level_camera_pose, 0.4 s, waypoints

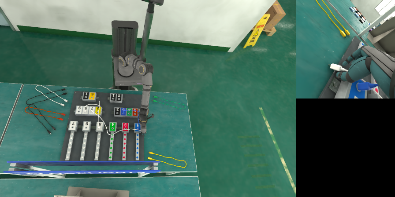R 166 1346 396, 4 100 0, 0 0 -100, 12, tips 12 22 105, 13 57 105, 5 36 62. Base. Camera 1366, 13 88 46, 99 -15 0
R542836349504600500500500400012t500500500i500500500m500500500 B500500500

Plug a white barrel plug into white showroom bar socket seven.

R543837349506600503504503400004t500506500i500496500
